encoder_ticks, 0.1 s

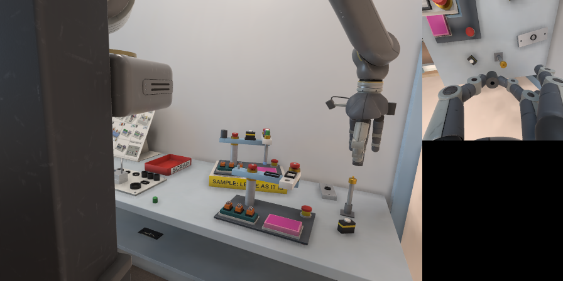R joints 55 54 2 78 -13 52 -45, 461 -537 204, 6 -3 -100, 92 -38 7, 19, tips 0 -23 175, 30 95 176, 0 19 177, -30 107 171. Torso joints 915. Base. Camera -338 -290 385, 95 22 -21, 23 -97 4
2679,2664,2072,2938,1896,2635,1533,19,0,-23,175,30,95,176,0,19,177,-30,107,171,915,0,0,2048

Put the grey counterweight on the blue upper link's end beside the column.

2643,2591,2072,3055,1906,2591,1575,4,0,-3,167,30,95,176,0,-11,164,-30,108,171,915,0,0,2048
